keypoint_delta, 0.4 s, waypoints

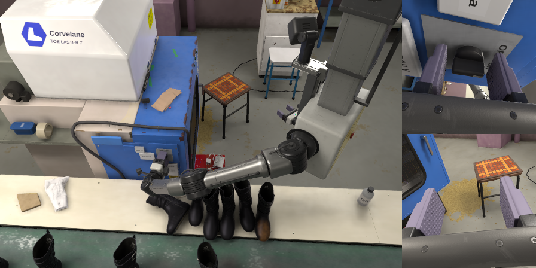R 489 1417 1475, -57 0 82, 82 0 57, 70. L -212 1251 977, 27 0 96, -3 -100 1, 52. Base. Camera 2217, -2 74 67, 100 2 0

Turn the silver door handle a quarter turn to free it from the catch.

R500500500 L492477460499481499500517499
